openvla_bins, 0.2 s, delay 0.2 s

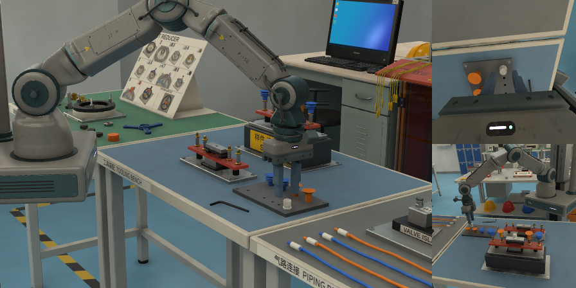R 161 105 1640, 0 97 26, -84 14 -53, 36. Base. Camera 591, 0 -96 -27

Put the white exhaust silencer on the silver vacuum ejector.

128 134 130 128 128 128 83 128 128 128
